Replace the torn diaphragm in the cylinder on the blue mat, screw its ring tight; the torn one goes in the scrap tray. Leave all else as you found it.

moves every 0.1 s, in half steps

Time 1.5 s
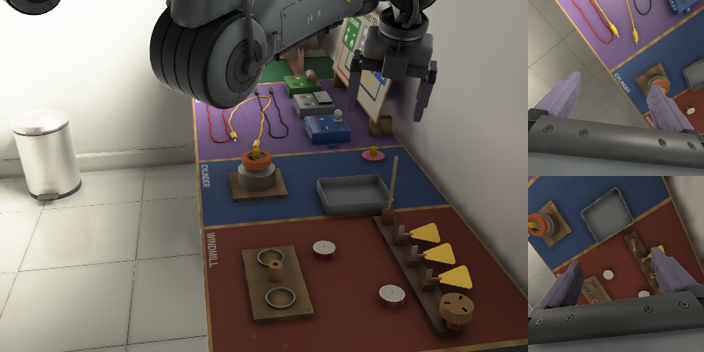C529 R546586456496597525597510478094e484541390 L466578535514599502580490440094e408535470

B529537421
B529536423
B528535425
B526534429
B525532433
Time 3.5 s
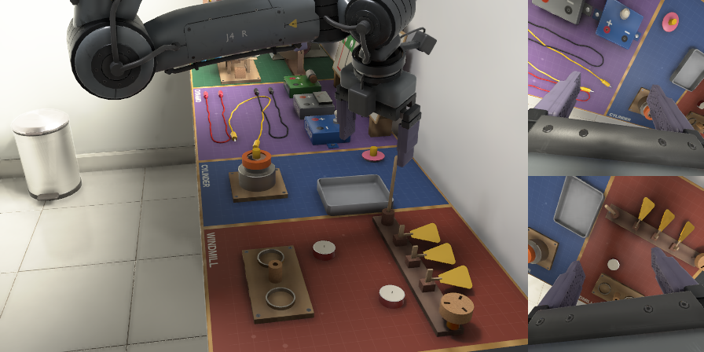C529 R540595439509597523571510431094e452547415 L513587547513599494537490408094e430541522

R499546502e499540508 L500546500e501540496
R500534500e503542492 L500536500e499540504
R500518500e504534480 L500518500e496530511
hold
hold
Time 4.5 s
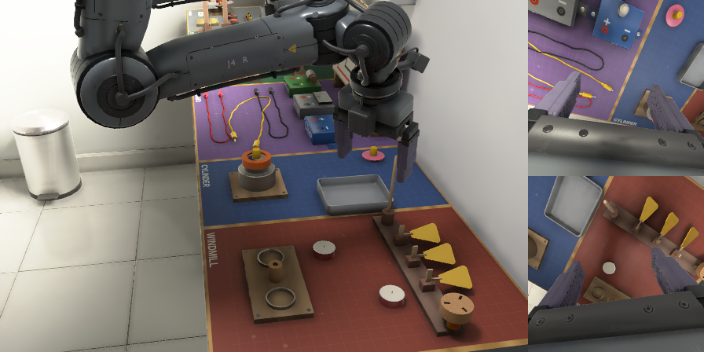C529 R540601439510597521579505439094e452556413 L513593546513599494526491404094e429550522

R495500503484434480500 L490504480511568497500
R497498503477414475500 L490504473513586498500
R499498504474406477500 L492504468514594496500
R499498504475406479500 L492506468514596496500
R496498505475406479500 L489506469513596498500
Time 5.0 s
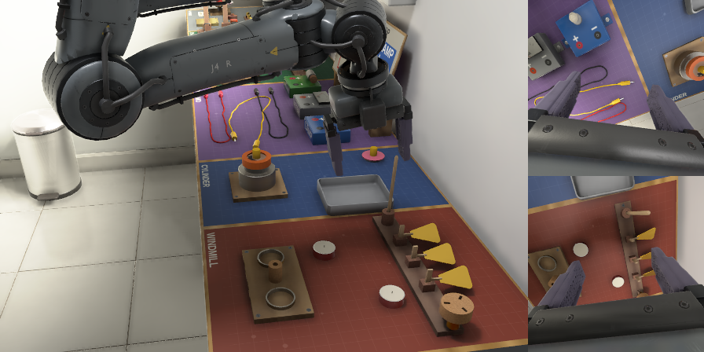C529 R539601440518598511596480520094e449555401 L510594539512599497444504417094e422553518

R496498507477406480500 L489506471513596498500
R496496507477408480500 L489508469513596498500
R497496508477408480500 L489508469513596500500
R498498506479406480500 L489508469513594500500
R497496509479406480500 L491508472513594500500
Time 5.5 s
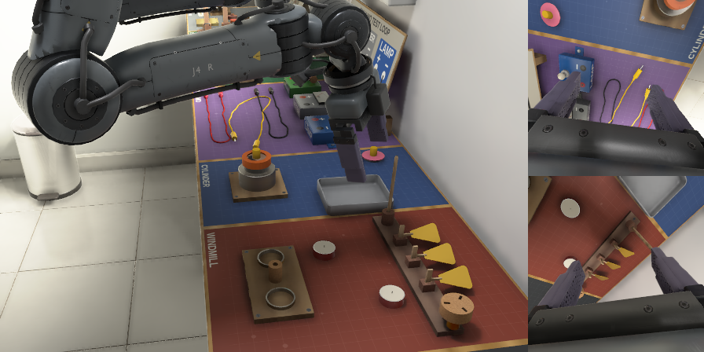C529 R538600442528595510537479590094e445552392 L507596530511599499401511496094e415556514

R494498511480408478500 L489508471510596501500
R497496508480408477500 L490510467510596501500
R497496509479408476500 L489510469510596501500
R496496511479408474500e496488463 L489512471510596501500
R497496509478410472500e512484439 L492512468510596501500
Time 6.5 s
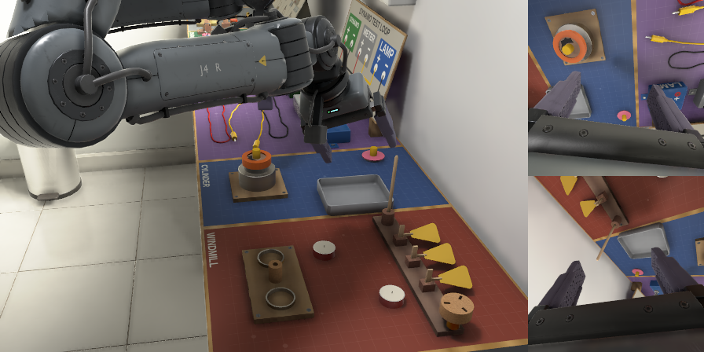C529 R535598447543584533410540515094e454540361 L501603513507600501527497596094e408557507

R495496509468418464500 L489514469505596504500
R494496506464418463500 L491514470505596504500
R492498506462420462500 L489516469505596504500
R494498506460420463500 L489516469505596504500
R494498506455420466500e569476483 L489516469503596503500
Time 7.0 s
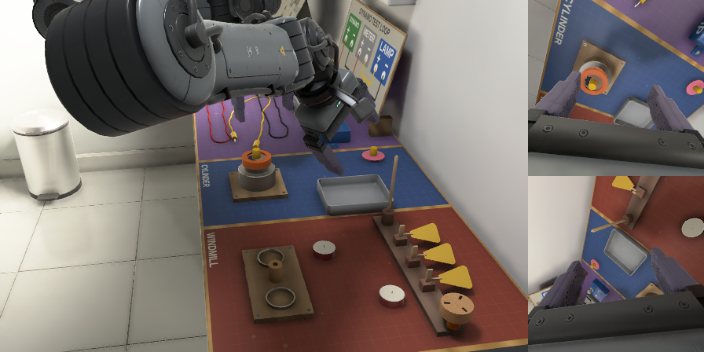C529 R534597449545581537449557435094e475529348 L498607504504600501594496534094e409557504

R494498506455420466500 L491516470503596503500
R492500506452420467500 L489516469503596505500
R492498504449420470500 L487518468501596504500
R492498504450420473500 L489518469501596504500
R492500504451422475500 L491518472501592504500
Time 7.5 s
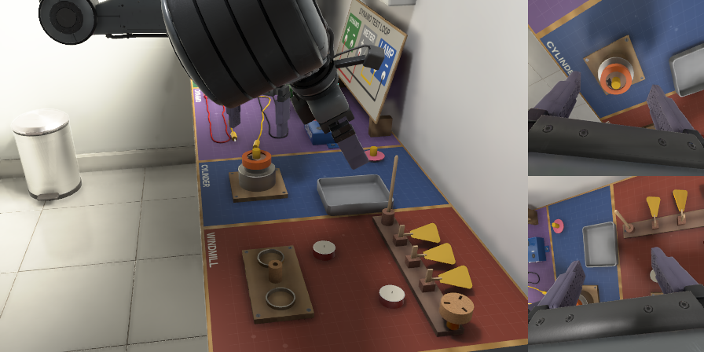C529 R532597450543585532521526406094e496523347 L495612496501600501588499452094e413556502

R493500502458436482500 L493514477499574502500
R495500503470454488500e526498511 L493510483499552502500e502500501
R496500501485476493500 L494506492499528502500
R498500499496492499500
hold
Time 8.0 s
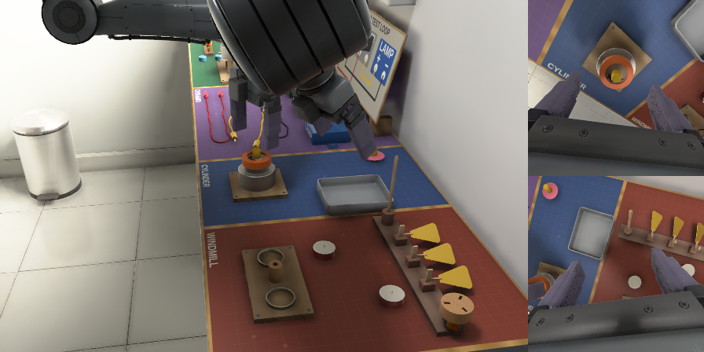C529 R531596451541587527556500417094e503522349 L493614492500600500560500420094e414556502

hold
L500508500500514500480
L502516501500532500500e501502522
L501522503500552500500e504500531
L500528500500570500500e512498540
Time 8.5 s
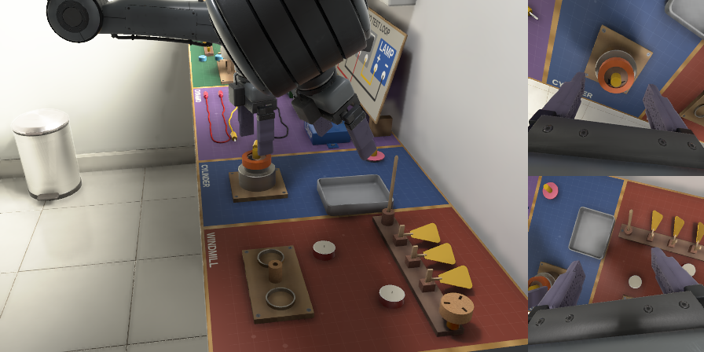C529 R530597451540587527556500417094e503522349 L494618492500600500533500405076e415556506

L502526501500582500500e515496543
L502524501500588500500e518494542
L500522500498590499500e520492541
L500518500498590499500e525488544
L500516500500590500500e532482549
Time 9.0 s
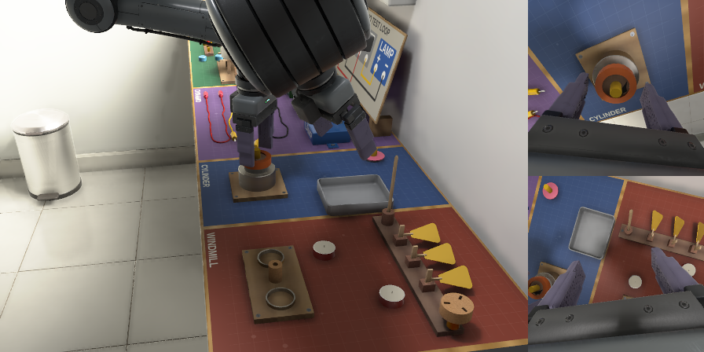C529 R530597451541587527555500417094e503522349 L494624492500600500450500413074e420554519

L500514500500590500500e534480549
L500514500499586502500e536476550
L499512502499578502500
L501510503500562500500
L500508500498544499473
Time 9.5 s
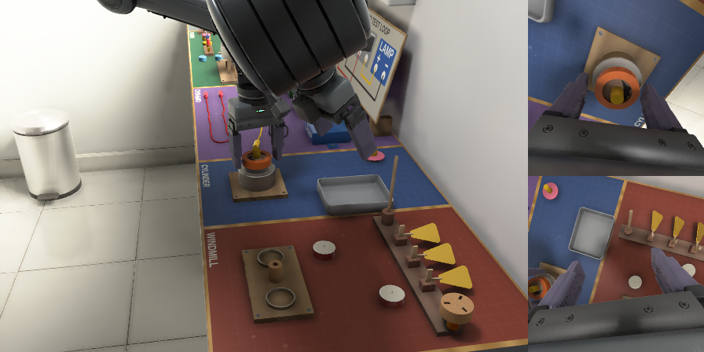C529 R531597451541587527556500417094e503522349 L494627493500600501407500464074e429548531

L499504497497524501500
hold
L501500498500500500500
hold
hold
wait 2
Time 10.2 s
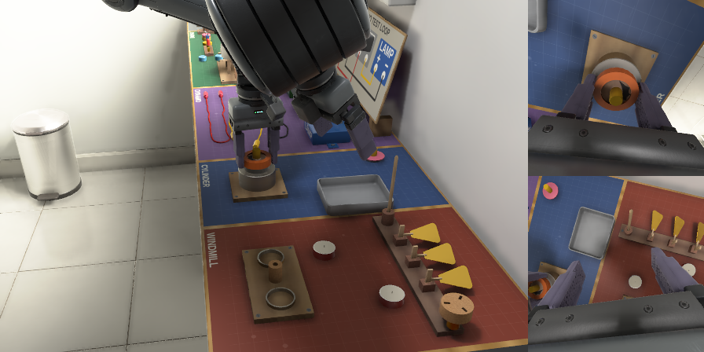C529 R530597451541587527555500417094e503522349 L494628492500600500403500475056e431547532

L500500500500476500500
L500500500501450498500
L500500500500426500500e472522471
L502500501500406500500
L502500501501396498500e460524457
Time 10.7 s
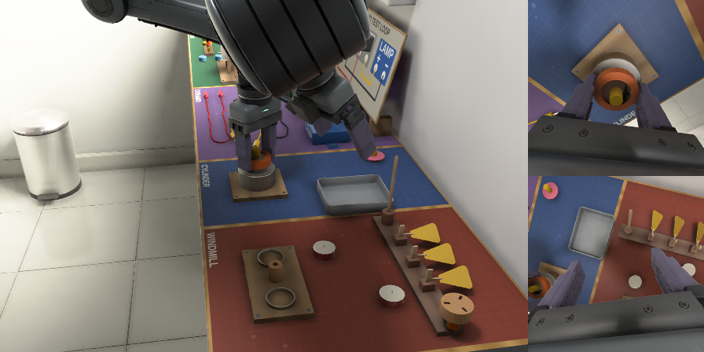C529 R530597451540587527555500417094e503522349 L494628492500600500438500422056e425551526

L502500501501394498500
L502500501500394500500
L502500501502394501500
L500500500502394501500
L500500500502394501500
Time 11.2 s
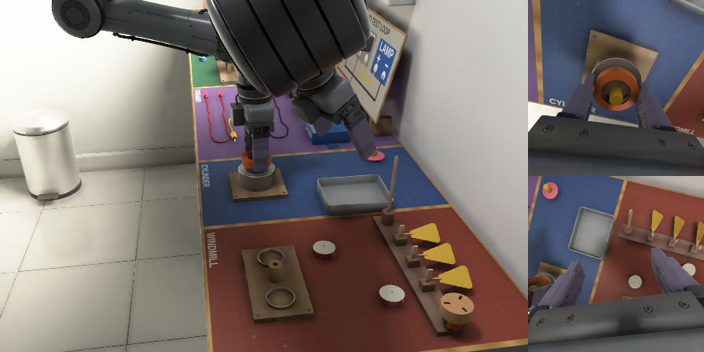C529 R530597451540587527555500417094e503522349 L494628492500600499534499406056e415556516

L500500500502394501500
L500500500502394501500
L500500500502396501500
L500500500502396501500
L500500500502396501500
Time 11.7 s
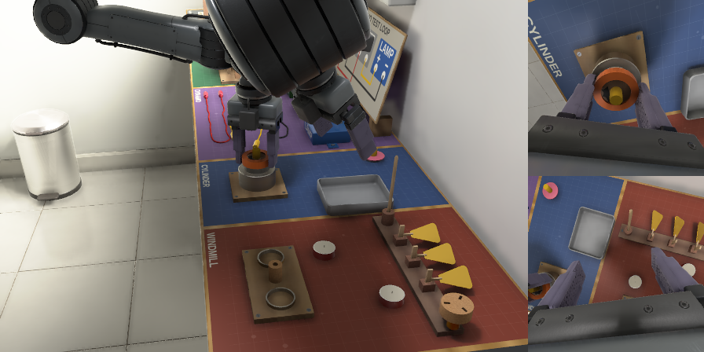C529 R531597451540587527555500417094e503522349 L494627492501600500598499479056e408557511

L500500500501396503500
L500500500499394502500
L500500500499394502500
L500500500499396502500
L500500500499396502500
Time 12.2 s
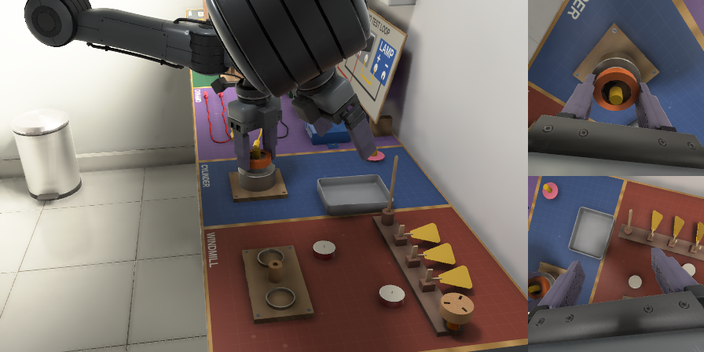C529 R531597451541587527555500417094e503522349 L494627492501600500569499572056e405558507

L500500500499396502500
L500500500497396501500e509498473
L500500500497396501500
L500500500497396501500
L500500500498396499500
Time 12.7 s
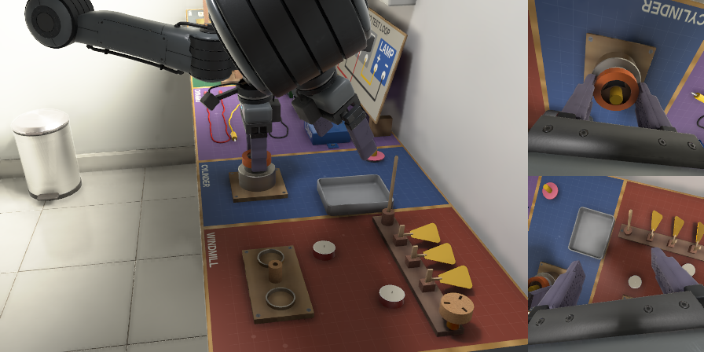C529 R531597451541587527555500417094e503522349 L494627492500600501476499597056e408557502

L500500500498394499500
L500500500498394499500
L500500500498396499500e510494476
L500500500499396497500e502498488
L500500500499396497500e497500495
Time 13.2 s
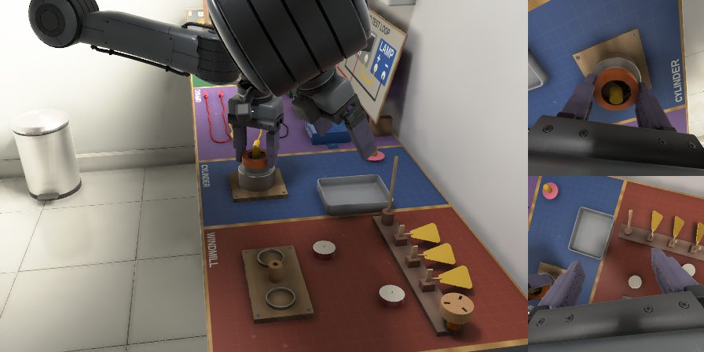C529 R531597451541587527555500417094e503522349 L494627492499600501405499530056e411556497

L500500500499396497500e494500498
L500500500499396497500e494500498
L500500500501394498500e497500495
L500500500501398498500e497500495
L500500500501418498500e496500499
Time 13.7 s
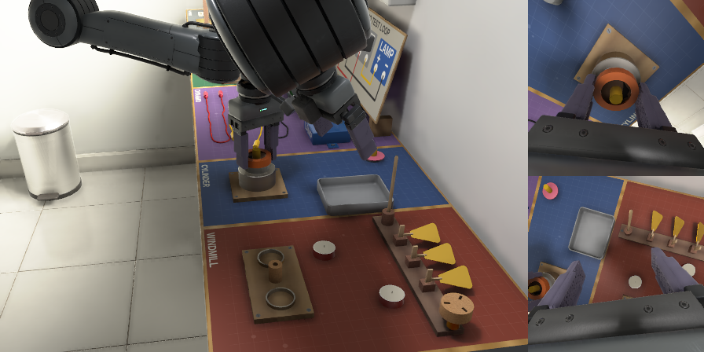C529 R531597451541587527555500417094e503522349 L494627492499600500417499444056e411556497

L500500500501442498514e496500501
L500500500503468499500
hold
hold
hold
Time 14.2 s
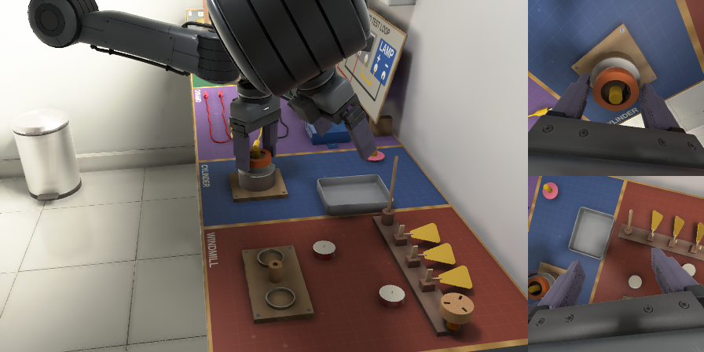C529 R531597451541587527555500417094e503522349 L494627492499600500436499423070e411556497

L502500501501500498500
hold
hold
L500498500500522500500
L500500500500548500500
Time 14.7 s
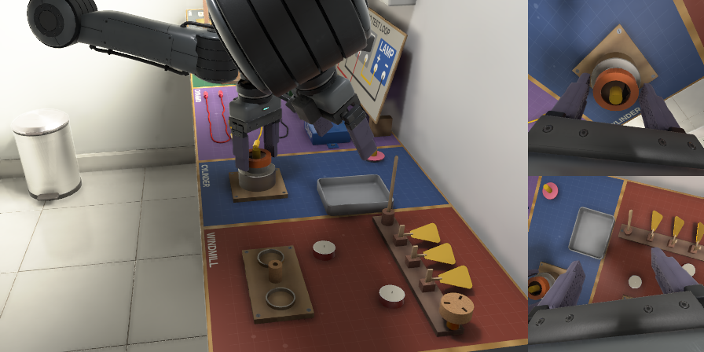C529 R531597451541587527555500417094e503522349 L494627492500600500427500432070e411556497

L499500502500574500500
L500500500500594500500
L500500500500602500500
L500502500500604500500
L500500500498604499500
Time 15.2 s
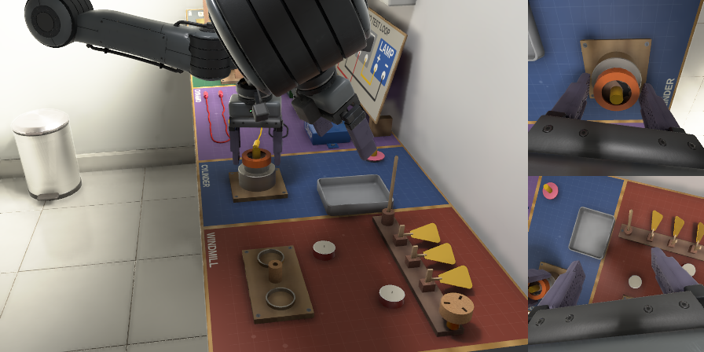C529 R531597451540587527555500417094e503522349 L494627492500600501401500517070e407557503

L500500500497604501500
L500500500499602502500
L500500500500604500500
L500500500500604500500
L500500500498602499500
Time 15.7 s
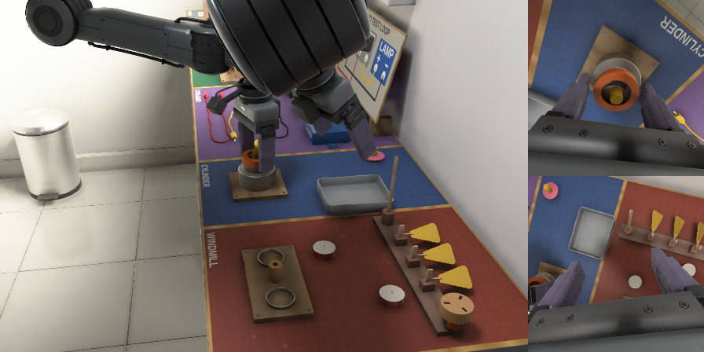C529 R530597451540587527555500417094e503522349 L494627492500600501462500593070e406557507

L500500500498602499500
L500500500500604500500
L500500500500604500500
L500500500500602500500
L500500500500602500500
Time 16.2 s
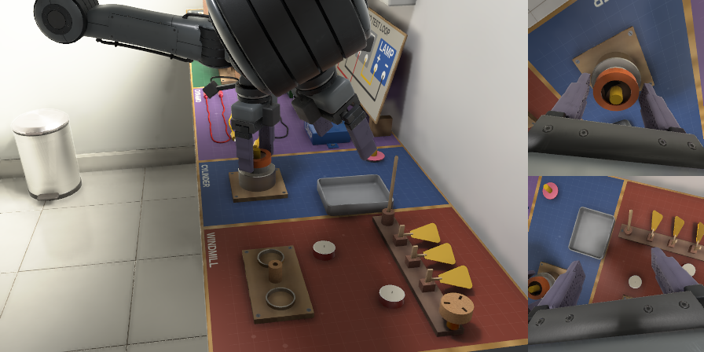C529 R531597451541587527555500417094e503522349 L494627492501600500557499582070e408557511

L500500500499604502500
L500500500499604502500
L503500499500604500500e535492527
L500500500500602500500
L499500502500602500500
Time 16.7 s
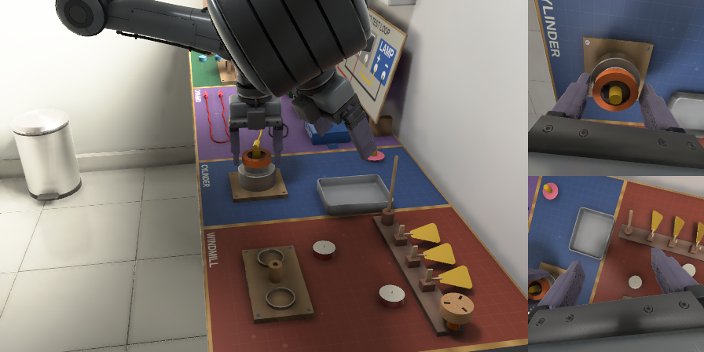C529 R531597451541587527555500417094e503522349 L494627492501600500600499495070e416555517

L501500498499602502500
L500500500499604502500
L500500500500604500500
L499500502500602500500
L500500500499602502500
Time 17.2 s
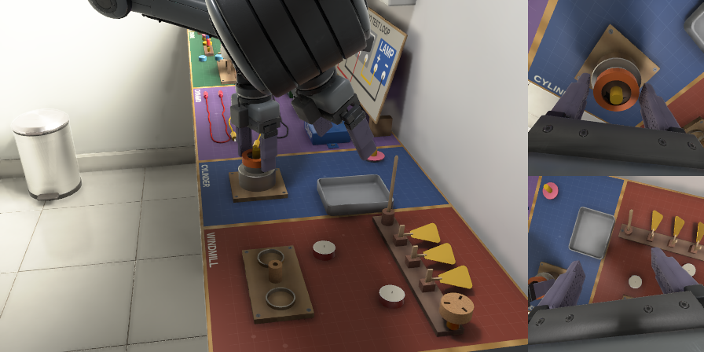C529 R530597451541587527555500417094e503522349 L494627492500600500549500413070e427549529

L500500500499602502500
L500500500499602502500e528476529
L500500500500604500500
L501500498498604499500
L500500500497604501500
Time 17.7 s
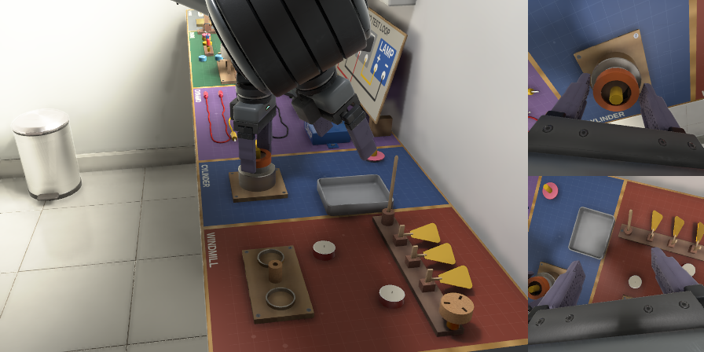C529 R531597451541587527555500417094e503522349 L494627492500600500453500412070e436542538

L500498500499604502500
L501498498500604500500e527474515
L501500498500604500500
L500500500500598500500
L502500501500580500500
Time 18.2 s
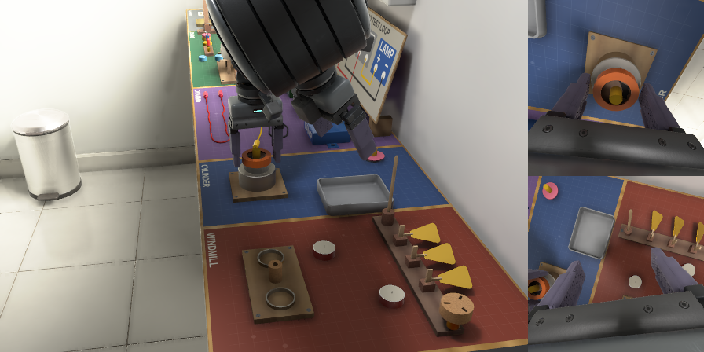C529 R531597451541587527555500417094e503522349 L494627492500600501401500489070e445534542

L500500500500558500500
L498500499499532502500
hold
hold
L500500500498498499477
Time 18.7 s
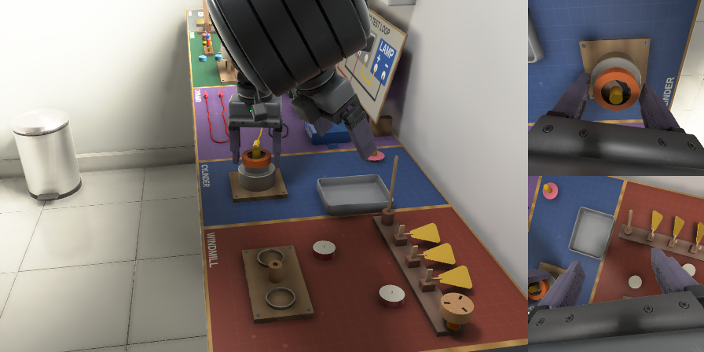C529 R531597451541587527555500417094e503522349 L494627492500600500400500509070e447531543

hold
L500500500500500500500
hold
hold
hold
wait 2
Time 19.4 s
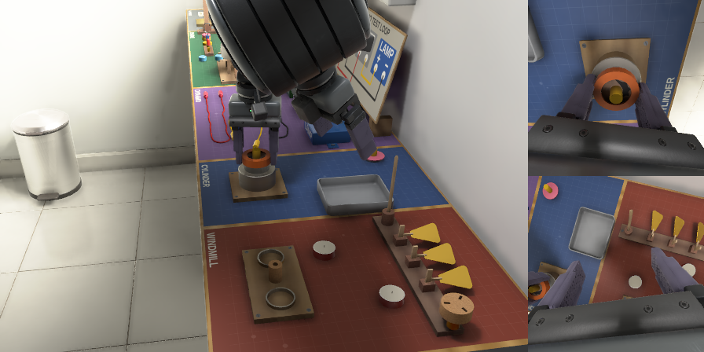C529 R531597451541587527555500417094e503522349 L494627492500600500400500509056e447531543

L500500500500478500500
L500500500500452500500
L500500500500426500500e477528488
L500500500500406500500
L500500500500396500500
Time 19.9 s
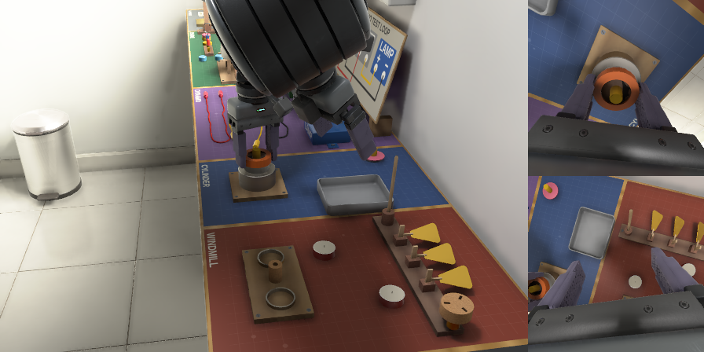C529 R530597451540587527555500417094e503522349 L494627492500600500415500448056e442536542

L500500500500396500500
L500500500500396500500
L500500500500396500500e469530473
L500500500500396500500
L502500501500396500500
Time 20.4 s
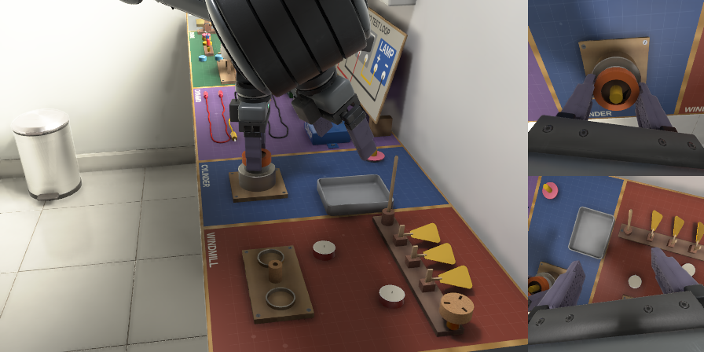C529 R530597450540587527556500417094e503522349 L494627492500600500498500400056e434544536

L502500501500396500500
L502500501500396500500e467528461
L502500501500396500500
L502500501500396500500
L502500501500396500500
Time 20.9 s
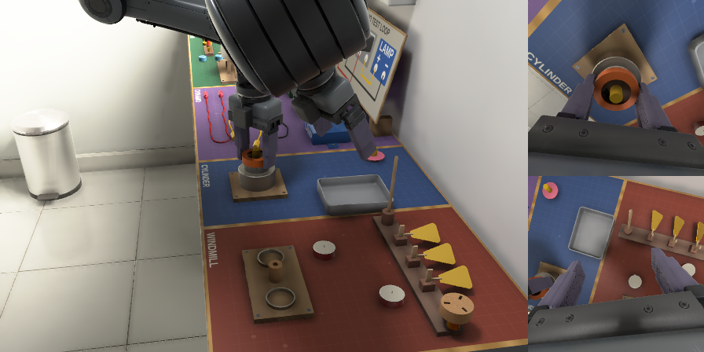C529 R530597451540587527555500417094e503522349 L494627492500600500584500445056e425551526

L502500501500396500500
L502500501500396500500
L502500501500396500500
L500500500500396500500
L500500500500396500500
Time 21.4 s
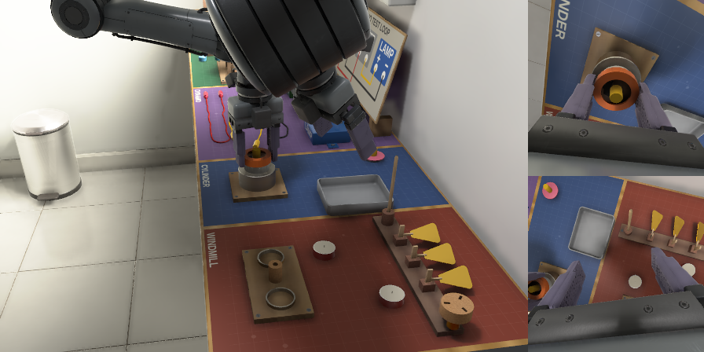C529 R531597451540587527555500417094e503522349 L494627492500600500591500542056e414556515

L500500500500398500500
L500500500500398500500
L500500500500396500500
L500500500500396500500
L500500500500398500500
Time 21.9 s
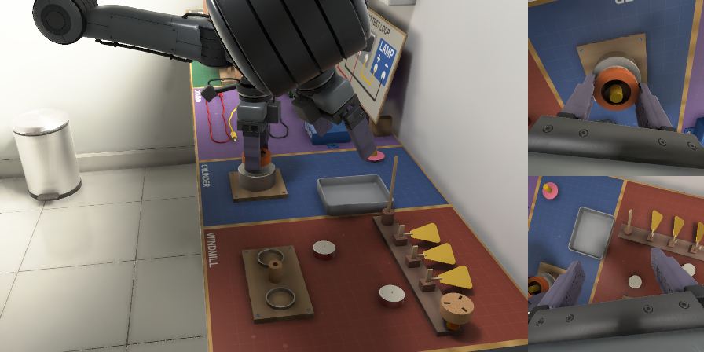C529 R531597451541587527555500417094e503522349 L494626492500600500513500599056e408557510

L500500500500398500500
L500500500500396500500
L500500500500396500500
L500500500500396500500
L500500500500398500500
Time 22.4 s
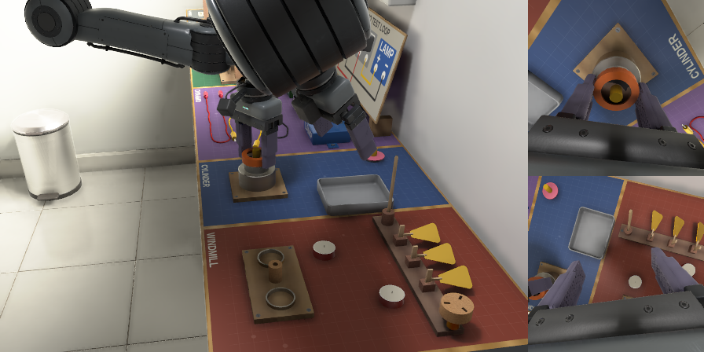C529 R531597451541587527555500417094e503522349 L494626492500600500423500564056e406557507

L500500500500398500500
L500500500500396500500
L500498500500396500500
L500498500500396500500
L500496500500396500500
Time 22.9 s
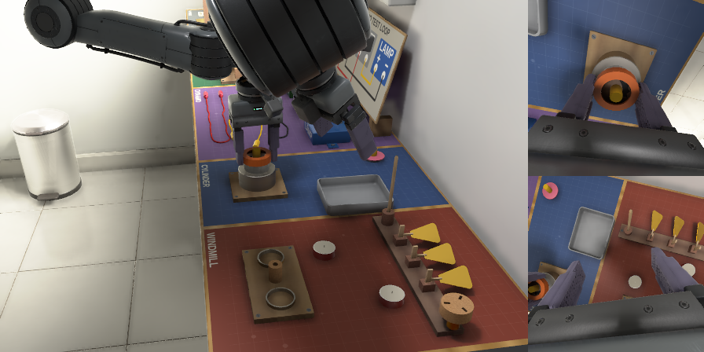C529 R531597451541587527555500417094e503522349 L494626492500600500405500470056e407557502

L500496500500402500500
L500494500500420500500
L500494500500442500500
L500494500500468500500
hold
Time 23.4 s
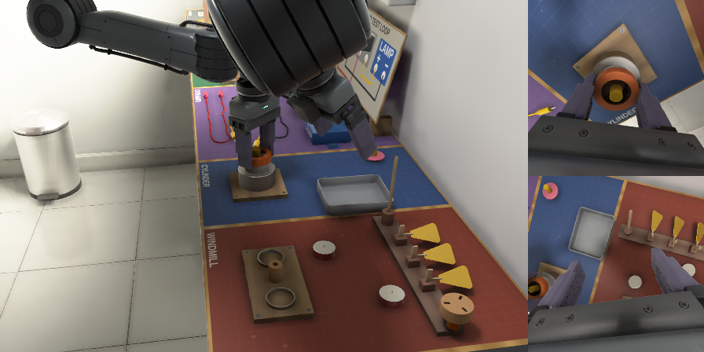C529 R531596451541587527555500417094e503522349 L494626492500600500436500423056e410556497

hold
L500494500500502500513
hold
hold
hold
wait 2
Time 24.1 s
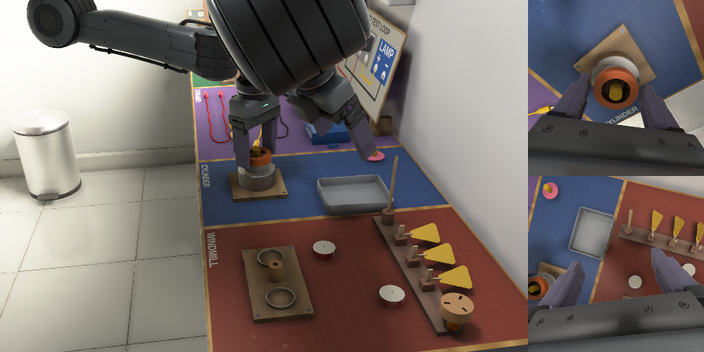C529 R531597451541587527555500417094e503522349 L494625492500600500436500423069e410556498

hold
hold
L500500500500522500500
L500500500500546500500
L500502500500570500500
L502502501500590500500
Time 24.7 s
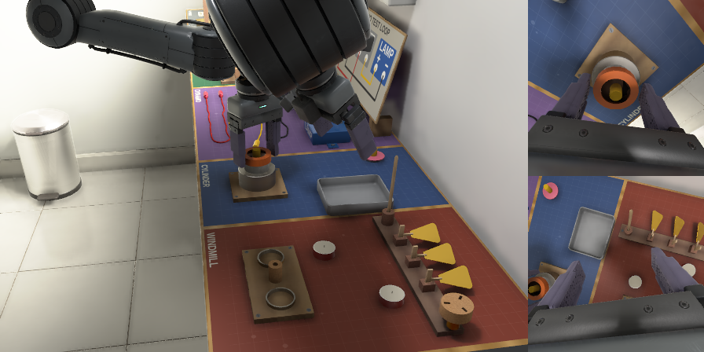C529 R531597451541587527555500417094e503522349 L494626492500600500414500448069e409557500

L500502500500598500500
L500500500500598500500
L500502500500598500500
L500500500500598500500
L500500500500598500500
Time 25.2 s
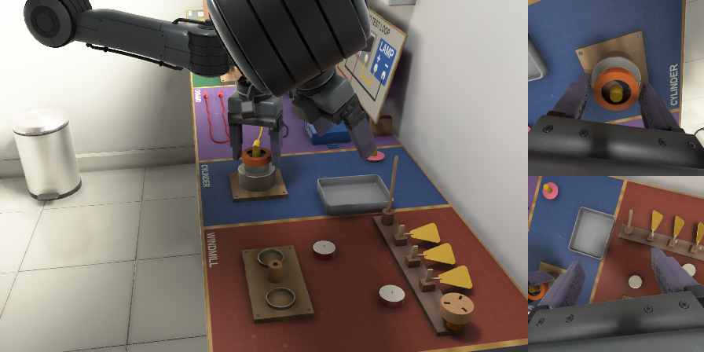C529 R531597451541587527555500417094e503522349 L494626492500600501408500540069e406557505

L500502500499596502500
L502502501497578501500
L500500500498554499500
L499500497500528500500
L500500500500508500500
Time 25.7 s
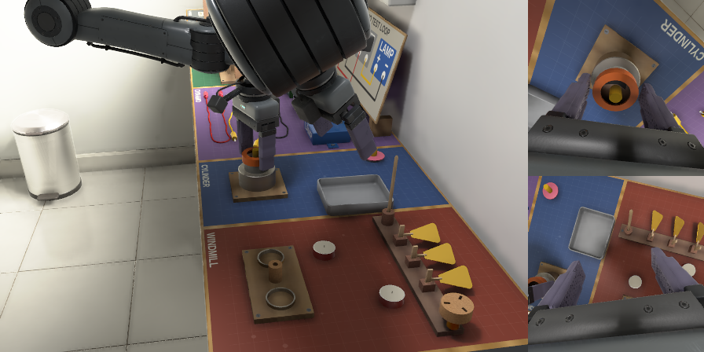C529 R530597451540587527555500417094e503522349 L494626492500600500450500587069e405557507

L502500501
L500500500500498500477
hold
hold
hold
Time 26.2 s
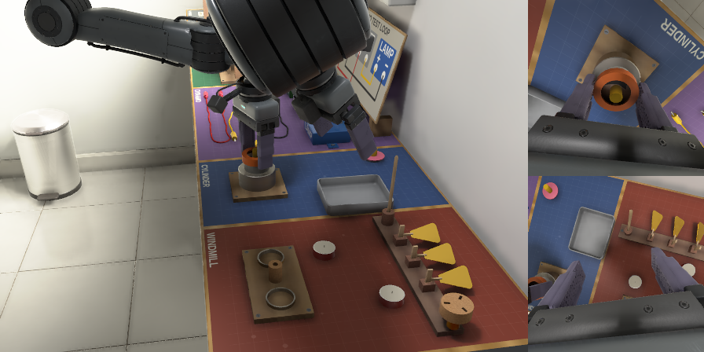C529 R531597451541587527555500417094e503522349 L494626492500600500450500587057e405557507

hold
hold
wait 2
L500500500500478500500
L500500500500454500500
L500500500500430500500
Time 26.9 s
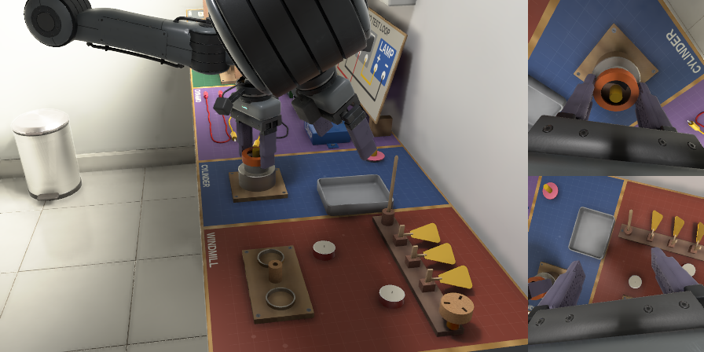C529 R531597451541587527555500417094e503522349 L494626492500600500431500572056e406557506

L500500500500410500500
L500500500500402500500
L500500500500402500500
L500498500502402501500
L500498500502402501500e509498492
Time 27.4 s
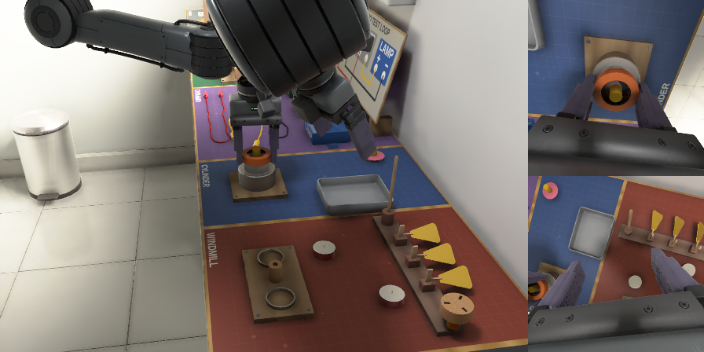C529 R531597451541587527555500417094e503522349 L494626492500600500401500486056e407557502

L500496500500402500500
L500498500500406500500
L500498500502424501500
L500496500502446501500
L500498500500470500500
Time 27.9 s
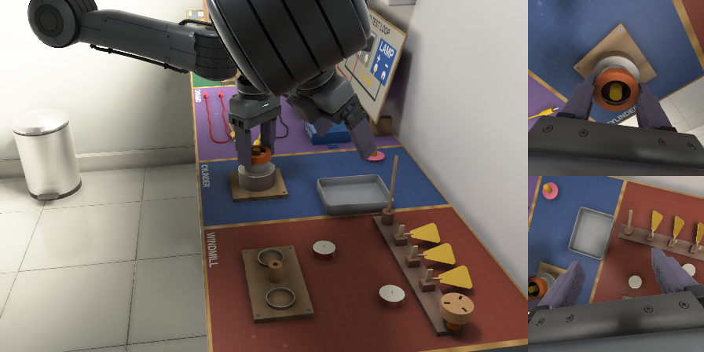C529 R531597451541587527555500417094e503522349 L494625492500600500435500424056e410556499

hold
hold
hold
L499486502
R497502503500500500460 L501472503
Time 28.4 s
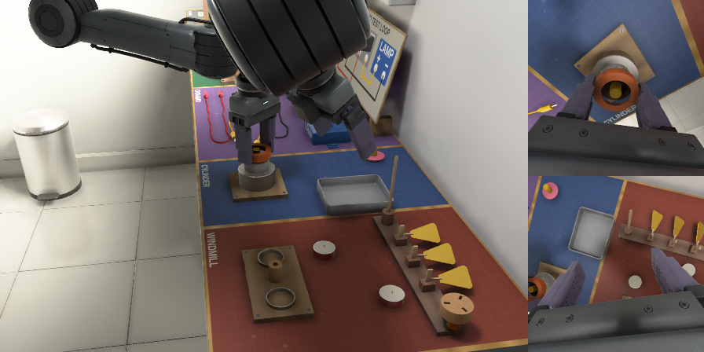C529 R530597451541587527556500417094e503522349 L494623492500600500436500423056e410556499

R486506516500492500460 L501462503
R472512533497484501460 L499454508
R452518554497474501500 L496448526
R439524570499468502500e491546539 L492448550
R435528575501464503466e489548545 L490462575
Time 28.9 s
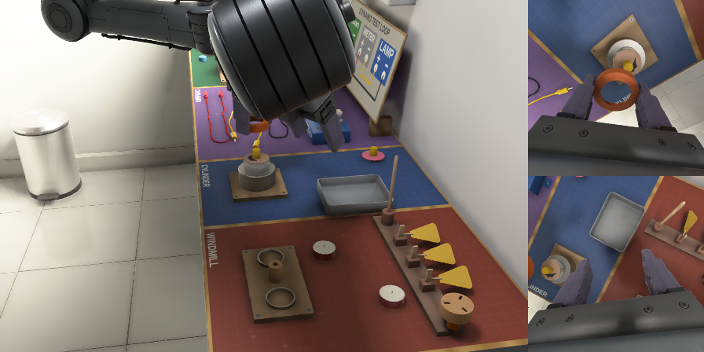C529 R519601464533588535572500431063e502530356 L493610500500600500436500423056e411556513

R433526575501462503500e493546546 L488478591
R435526573502464501500e496542549 L487486597
R435526575503464499500e495540553 L486488599
R433524575503464497500e495536553 L486490599
R436524571505464497500e495534553 L486490592
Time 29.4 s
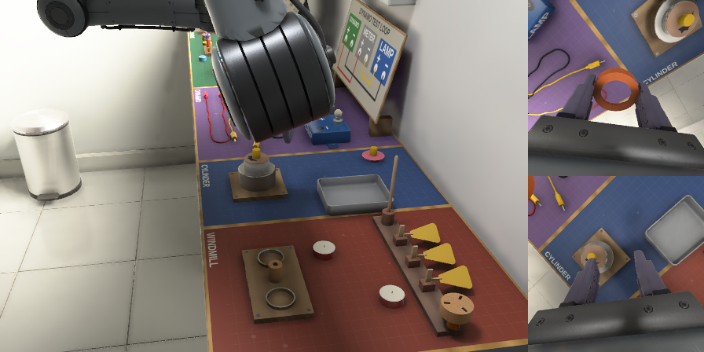C529 R501609485520587546592500460050e500541370 L489606527500600499436499424056e406556521

R449520557504472499500 L488494574
R463512540504480499500 L493496552
R481506519503490499500 L498498525
hold
hold
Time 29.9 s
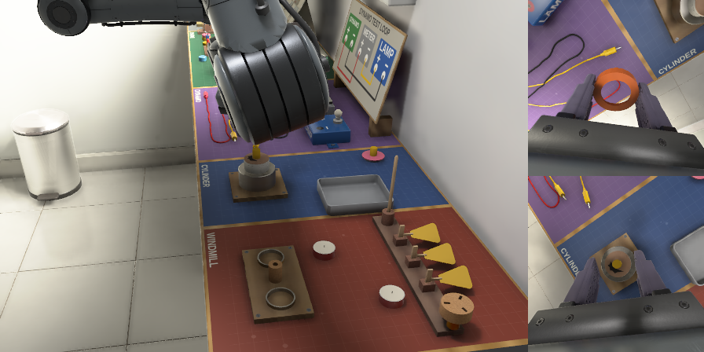C529 R494611492514586550596500472050e500546377 L488605537500600500436500424056e405556523

hold
R500514506500500500482
R501528511
R501536511
R502538507
